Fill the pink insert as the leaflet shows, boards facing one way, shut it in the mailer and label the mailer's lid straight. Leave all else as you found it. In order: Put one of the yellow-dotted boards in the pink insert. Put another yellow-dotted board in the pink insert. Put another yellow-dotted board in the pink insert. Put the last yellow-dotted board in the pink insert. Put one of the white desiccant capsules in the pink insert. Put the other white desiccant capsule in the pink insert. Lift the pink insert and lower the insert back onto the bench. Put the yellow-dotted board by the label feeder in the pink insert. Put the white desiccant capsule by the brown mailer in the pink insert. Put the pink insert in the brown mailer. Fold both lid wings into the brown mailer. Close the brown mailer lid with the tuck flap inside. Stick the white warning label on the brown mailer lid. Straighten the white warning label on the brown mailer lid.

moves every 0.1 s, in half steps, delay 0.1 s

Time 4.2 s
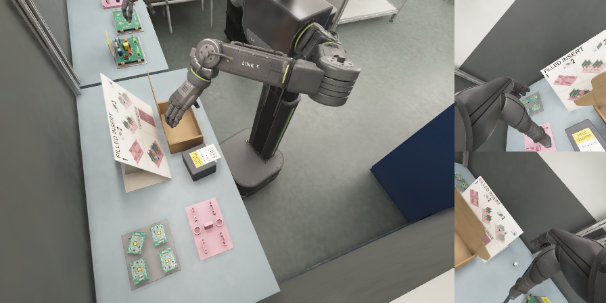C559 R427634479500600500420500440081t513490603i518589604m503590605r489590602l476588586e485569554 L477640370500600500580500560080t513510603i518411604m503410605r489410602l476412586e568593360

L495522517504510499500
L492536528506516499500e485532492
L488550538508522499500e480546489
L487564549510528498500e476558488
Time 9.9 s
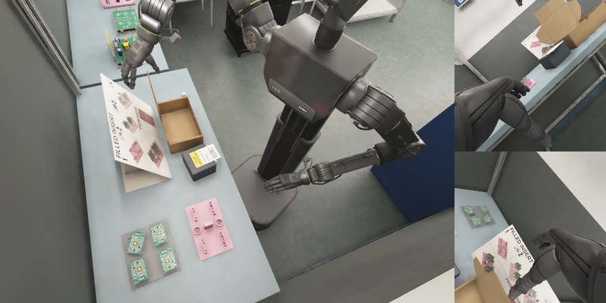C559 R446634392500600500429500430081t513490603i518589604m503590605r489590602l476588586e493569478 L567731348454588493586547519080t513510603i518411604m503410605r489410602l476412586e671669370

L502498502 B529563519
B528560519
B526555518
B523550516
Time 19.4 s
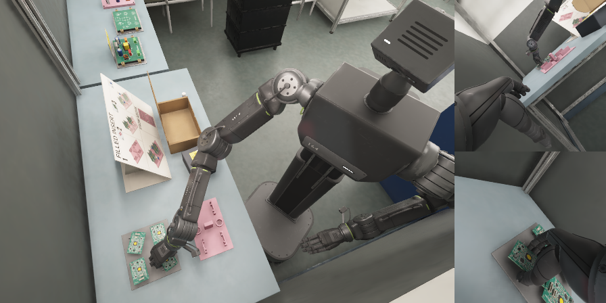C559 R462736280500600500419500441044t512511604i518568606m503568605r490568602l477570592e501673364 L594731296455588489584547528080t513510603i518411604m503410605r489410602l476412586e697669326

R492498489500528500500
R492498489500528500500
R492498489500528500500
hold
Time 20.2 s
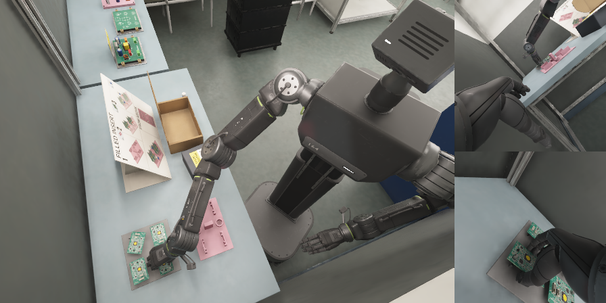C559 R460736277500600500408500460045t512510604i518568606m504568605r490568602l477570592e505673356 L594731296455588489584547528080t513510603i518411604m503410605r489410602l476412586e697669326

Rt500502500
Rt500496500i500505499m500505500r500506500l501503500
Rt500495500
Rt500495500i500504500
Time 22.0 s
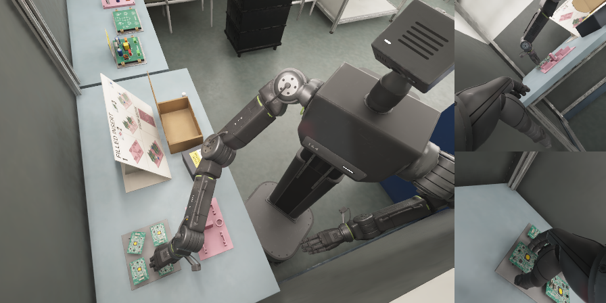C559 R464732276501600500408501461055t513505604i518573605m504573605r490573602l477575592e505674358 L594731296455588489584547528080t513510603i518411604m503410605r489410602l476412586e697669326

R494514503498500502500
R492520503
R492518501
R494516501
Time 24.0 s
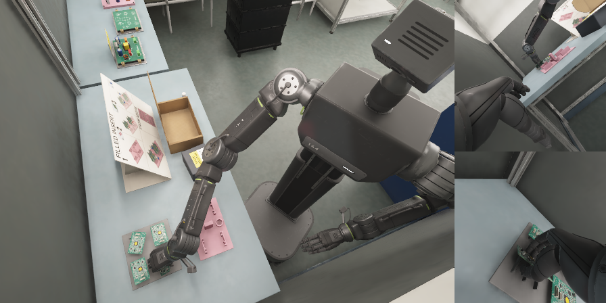C559 R460736275500600501408500461025t512524604i518562605m504561605r490564602l477570592e506673354 L594731296455588489584547528080t513510603i518411604m503410605r489410602l476412586e697669326

R494498499t500502500i500489500m500492500r500488500l500488500
R494498499t500499500i500495500m499500500r500495500
R492496499t501504499i500503500m500501500
R492494501t501509497i500502499m500501499
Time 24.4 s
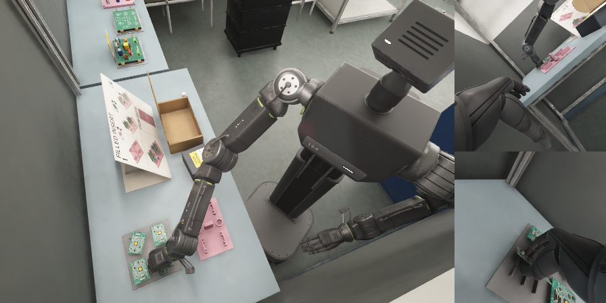C559 R459736274500600501408500461019t512524605i518555605m503557605r489555602l477558592e506672353 L594731296455588489584547528080t513510603i518411604m503410605r489410602l476412586e697669326

R492490501t501512497i499498499m500497499r500498500l500497500
R492488503t501510497i499495499m500496499
R492488501t499495502i500500501m500499501
R494488503t499493503i500498501m500497501r500498500
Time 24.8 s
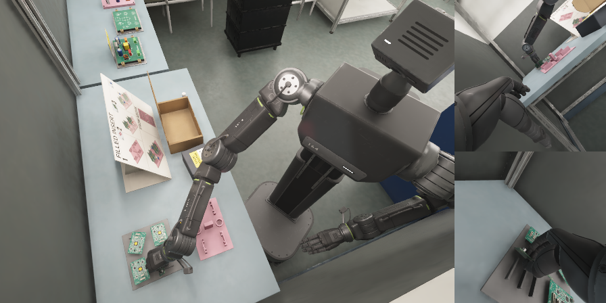C559 R458735274500600501408500461007t514535602i517554604m503555604r489553602l476555592e505671352 L594731296455588489584547528080t513510603i518411604m503410605r489410602l476412586e697669326

R496486503i500498501m500497501r500499500e490492504
R498480502t500501500i500498500m500499500l500499500
R500474502t500499500i500498500m500498500
hold
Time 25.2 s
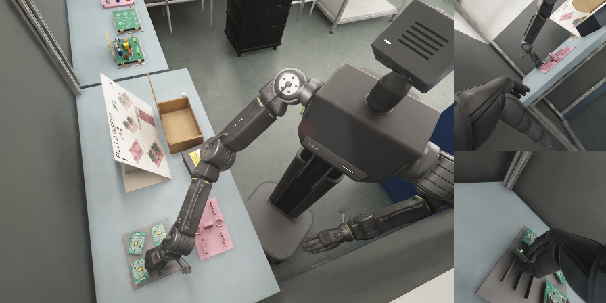C559 R457732274500600500408500461012t513529604i517553605m503553605r489552602l476554592e504670353 L594731296455588489584547528080t513510603i518411604m503410605r489410602l476412586e697669326

hold
hold
hold
Rt500503500i500496500m500496500r500496500l500496500
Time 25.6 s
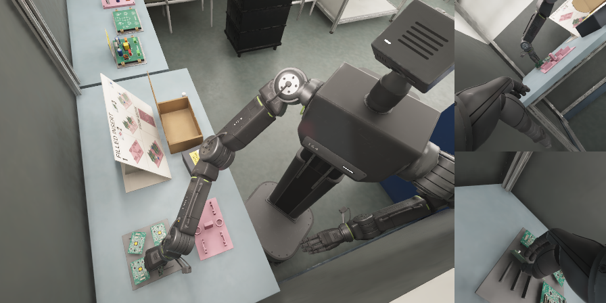C559 R457730274500600501408500461012t512527604i517552605m503552605r489552602l476554592e503670354 L594731296455588489584547528080t513510603i518411604m503410605r489410602l476412586e697669326

Rt500505500i500495500m500495500r500495500l500495500
Ri500494500m500495500r500495500l501495500
Rt500505500i500494500m500494500r500495500l501494500
Rt500504500i500494500m500494500r500495500l500495500
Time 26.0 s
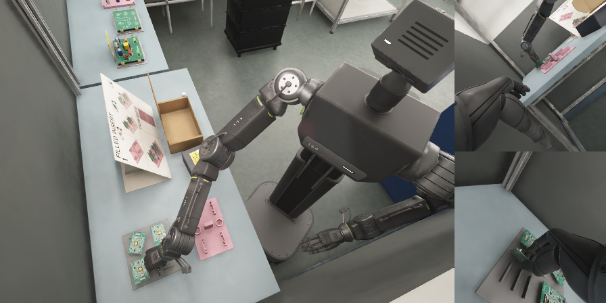C559 R457730274500600501408500461003t512531604i517547606m503547606r489547602l477549592e503670354 L594731296455588489584547528080t513510603i518411604m503410605r489410602l476412586e697669326

Rt500501499i500498499m500499499r500494500l500495500
Rt501506498i500497498m500500499r500494500l500495500
Rt501511496i500496498m500500499
R502492502t502514495i500496498m500498499
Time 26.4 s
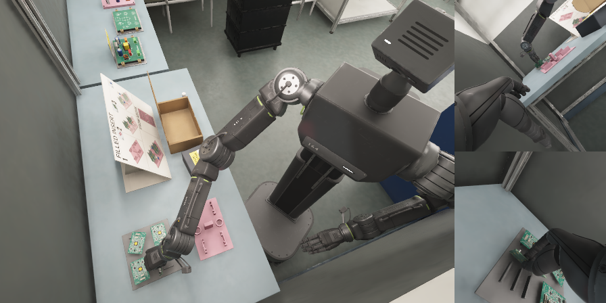C559 R457730274500600500408500461000t513531605i517543606m503544605r489541603l477542592e503670354 L594731296455588489584547528080t513510603i518411604m503410605r489410602l476412586e697669326

R503466504500498500500i500497498r501498499
R503440508500492500500t501514495i500495498m500497499r501497499l500499500
R508422513498480500500
R512418522498468500500r500497498
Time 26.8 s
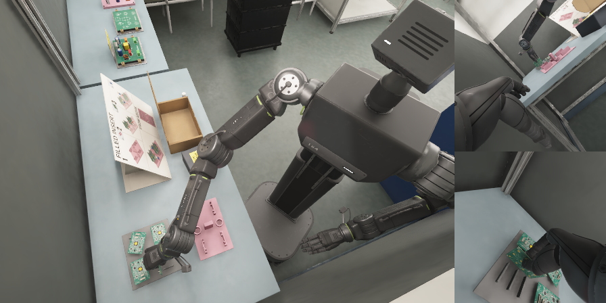C559 R457725275500600500409500459000t513533604i518543606m503543604r490540603l477541592e502670355 L594731296455588489584547528080t513510603i518411604m503410605r489410602l476412586e697669326

R515424530498458500500
R515432532500452500500
R517436534500450500500
R519440533500450500500
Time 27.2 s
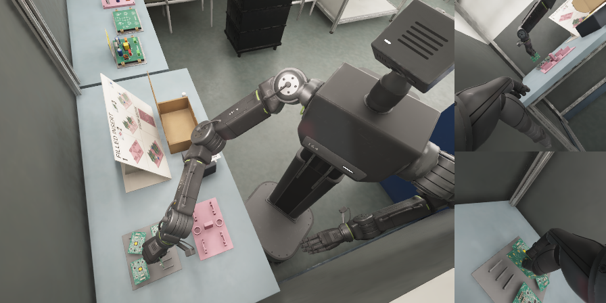C559 R459713279499600500420499440000t513533604i518543606m503542604r489540602l477540592e496668366 L594731296455588489584547528080t513510603i518411604m503410605r489410602l476412586e697669326

R520442535498450500500
R520446535498450500500
R522452539498450500500e473466563
R525460543498450498500e475464563
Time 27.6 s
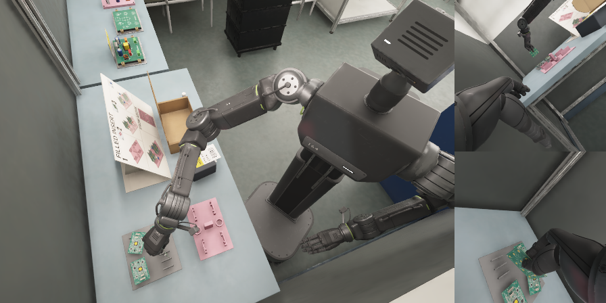C559 R463703285498600498442498418000t513533604i518543606m503542604r489540602l477540592e490663379 L594731296455588489584547528080t513510603i518411604m503410605r489410602l476412586e697669326

R527468546498450498500
R530476550498450498500
R535484553498450500500
R539492559498452500500
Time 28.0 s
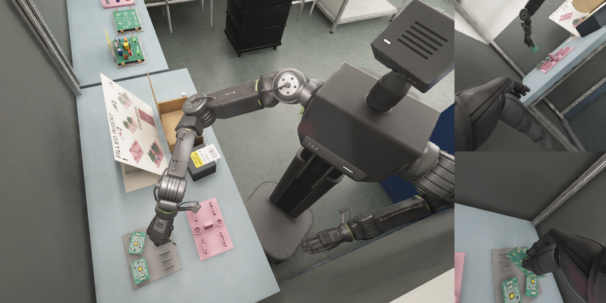C559 R467699292499600497464497407000t513533604i518543606m503542604r489540602l477540592e488658387 L594731296455588489584547528080t513510603i518411604m503410605r489410602l476412586e697669326

R542502562500452500500
R545510566500450498500
R547518570500450498500
R550524573498450498500
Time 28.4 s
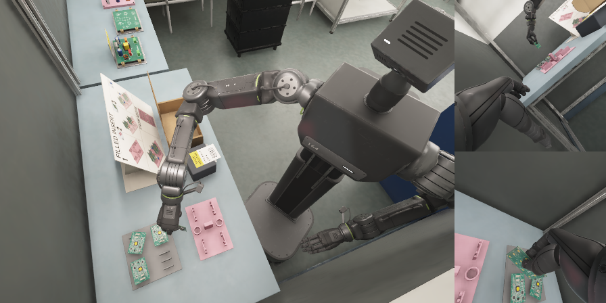C559 R473700301499600497490497401000t513533604i518543606m503542604r489540602l477540592e487654398 L594731296455588489584547528080t513510603i518411604m503410605r489410602l476412586e697669326

R552530575498450500500
R552536577498450500500
R555538579498450500500
R555542579500452500500i499494497
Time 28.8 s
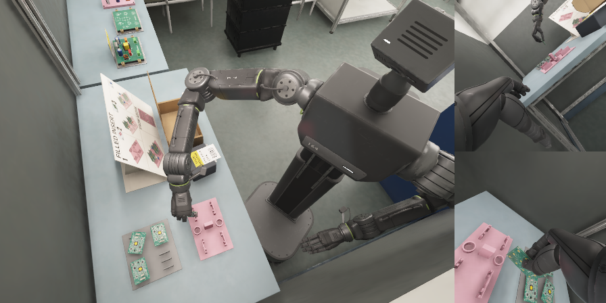C559 R481705314500600496518496402000t513533604i518543606m503542604r489540602l477540592e488650408 L594731296455588489584547528080t513510603i518411604m503410605r489410602l476412586e697669326

R555544579500452500500
R550552573500456500500
R539562555500466498500
R524566535500478498500
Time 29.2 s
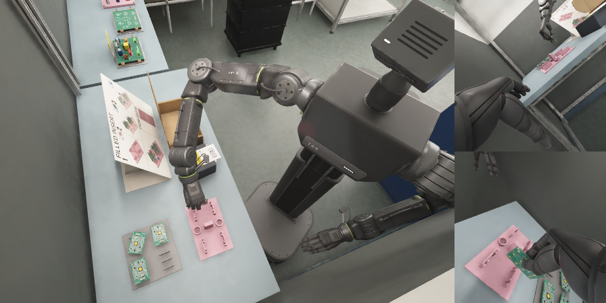C559 R490712326501600495543495410000t513532604i518542605m503542604r489540602l477540592e490646416 L594731296455588489584547528080t513510603i518411604m503410605r489410602l476412586e697669326

R513548516
Rt500513496i499495498
hold
hold
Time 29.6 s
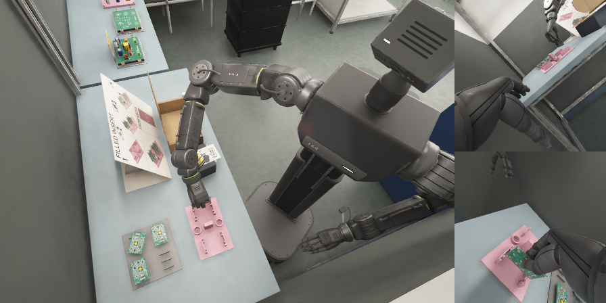C559 R492720329502600495549495413000t513532604i518542605m503542604r489540602l477540592e491649417 L594731296455588489584547528080t513510603i518411604m503410605r489410602l476412586e697669326

hold
R502506498509504503500
R504514497515506506500
R503514495
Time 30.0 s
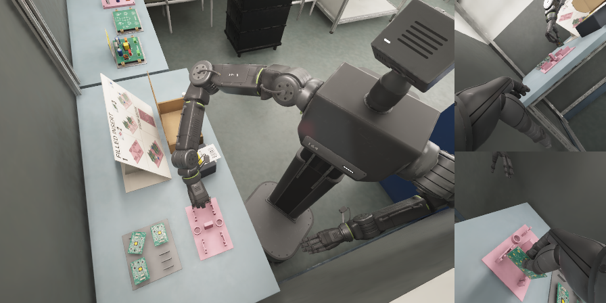C559 R492720329501600497548497412000t513533605i517542605m503542604r489540602l477540592e491649416 L594731296455588488584547528080t513510603i518411604m503410605r489410602l476412586e697669326

hold
hold
hold
hold
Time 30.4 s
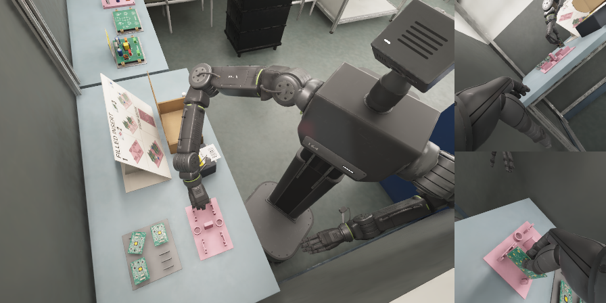C559 R492722329500600502547502412000t513533605i517542605m503542604r489540602l477540592e491650415 L594731296455588489584547528080t513510603i518411604m503410605r489410602l476412586e697669326

R504506501502500500500
R504514501504500499500
R504522501
R504528499
R502534500
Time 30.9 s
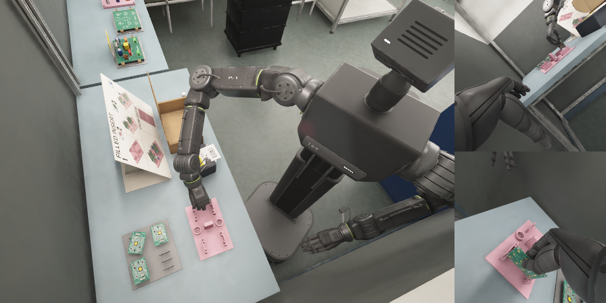C559 R492724329500600503547503412000t513533605i517542605m503542604r489540602l477540592e491652414 L594731296455588489584547528080t513510603i518411604m503410605r489410602l476412586e697669326

R502536502
R502526502
R502514502
hold
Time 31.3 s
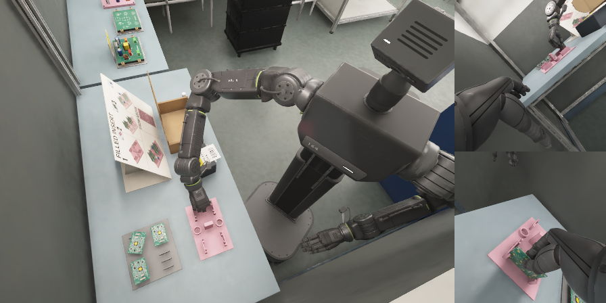C559 R492729329500600503547503412000t512533605i517542605m503542604r489540602l477540592e492655413 L594731296455588489584547528080t513510603i518411604m503410605r489410602l476412586e697669326

hold
hold
R502498500t500510496i500496498
R502496500t500503499i500499500m500499500r500499500
Rt500499500i500501500m500501500r500501500
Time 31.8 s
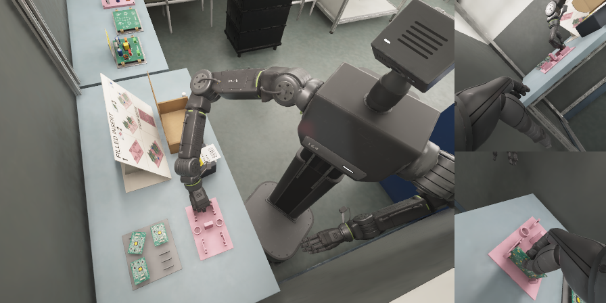C559 R492730329500600503547503412000t512532605i517542605m503542604r489540602l477540592e492655412 L594731296455588489584547528080t513510603i518411604m503410605r489410602l476412586e697669326

R500490500t500499500i500502501m500502500r500502500l500502500
R497464496500502500500t500498500m500503500r500503500l500503500
R490436489500508500500t500498500i500503501m500503500r500503500l500504500
R474422476500520500500t500495499i500508500m500506500r500507500l500507500
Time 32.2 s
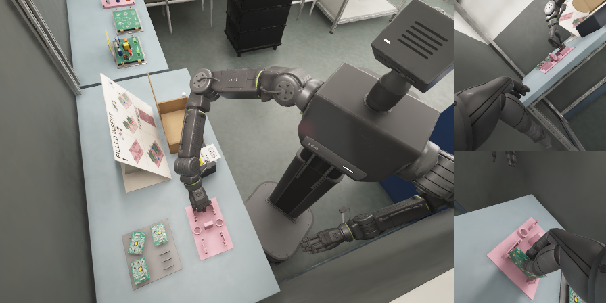C559 R492727328500600504546503411002t512530605i517544606m503544604r489542602l477542592e492654413 L594731296455588489584547528080t513510603i518411604m503410605r489410602l476412586e697669326

R459424460500534500500t500491500i500514500m500511501r500514501l500515500
R450434451498544500500t500486500i500517499m500515501r500518500l500517500
R445442446498548500500t500483500i500517499m500514500r501519500l500521500
R445446446498550502500t500487500i500514500m500515500e488496474
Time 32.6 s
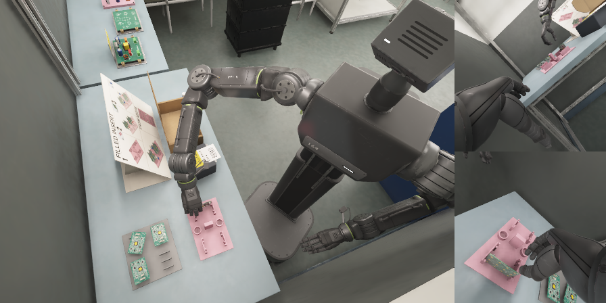C559 R486715322500600503529503404026t512519605i517558606m503557605r489557603l477558592e490650412 L594731296455588489584547528080t513510603i518411604m503410605r489410602l476412586e697669326

R443448446498550502500t500493500i500509500r501509500l501509500
R445452448498550502500i500504500l500505499
R448456449498550502500r500503500
R450464455498550502500
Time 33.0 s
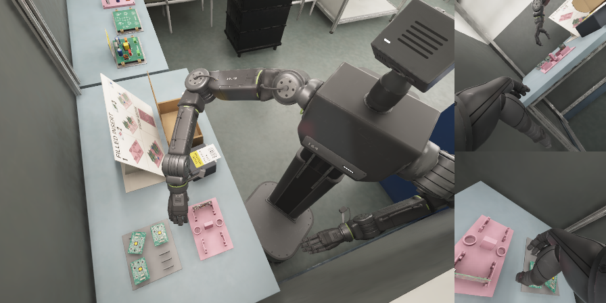C559 R476707314501600503501503400047t512510605i517569606m503569605r490569602l477570592e488650408 L594731296455588489584547528080t513510603i518411604m503410605r489410602l476412586e697669326

R453472457498550502500
R458482462498550502500
R460490466498550502500
R463498469498550502500
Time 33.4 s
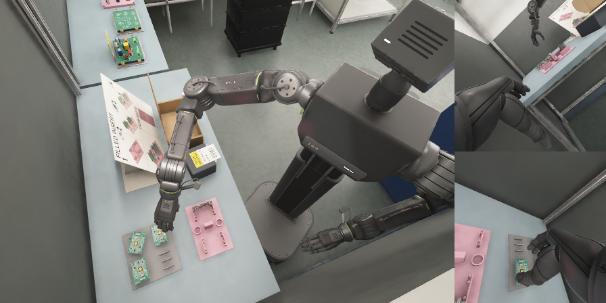C559 R468703306501600502473502404047t512510605i517569605m503569605r490570602l476572591e487653402 L594731296455588489584547528080t513510603i518411604m503410605r489410602l476412586e697669326

R468506475498550502500
R470518478498550502500
R475526482498550502500
R478536487500550502500
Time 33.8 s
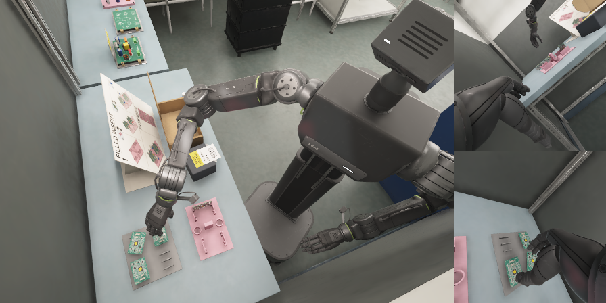C559 R462704302501600501447501415047t512510605i517569605m503569605r490570602l476572591e488657396 L594731296455588489584547528080t513510603i518411604m503410605r489410602l476412586e697669326

R480542491500550502500
R483548495500550502500
R485550496500550502500
R485554496500550502500
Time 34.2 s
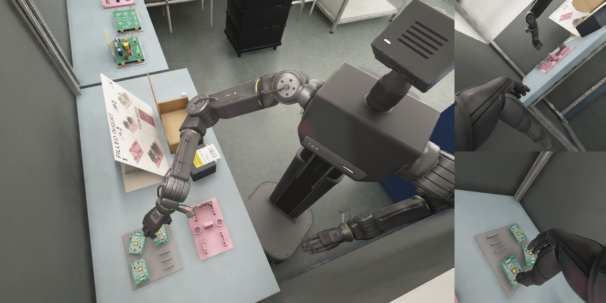C559 R459711300501600501426501433047t512510605i517569605m503569605r490570602l476572591e491662390 L594731296455588489584547528080t513510603i518411604m503410605r489410602l476412586e697669326

R485556496500548502500
R487570496500542502500
R490576498500534502500e525532464
R496562501500522502500e518522475
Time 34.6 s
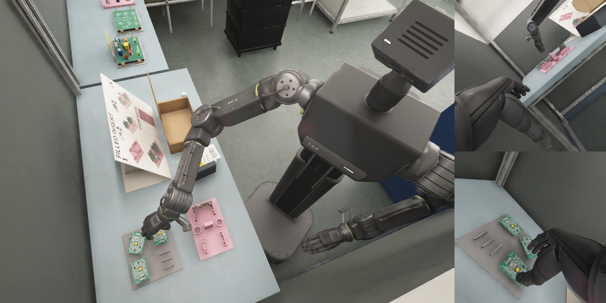C559 R456720299501600500411501455047t512510605i517569605m503569605r490570602l476572591e494669384 L594731296455588489584547528080t513510603i518411604m503410605r489410602l476412586e697669326

hold
hold
hold
hold
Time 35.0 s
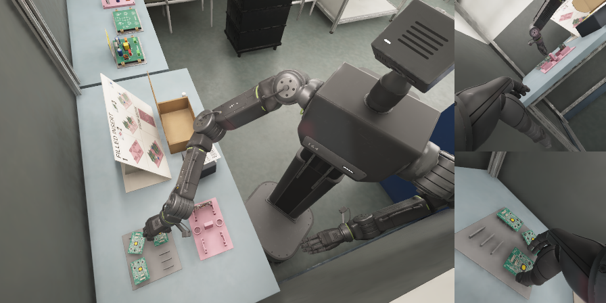C559 R455727299500600500408500461047t512510605i517569605m503569605r490570602l476572591e497671381 L594731296455588489584547528080t513510603i518411604m503410605r489410602l476412586e697669326

hold
R500516502
R499530504
R499540506
R499538506
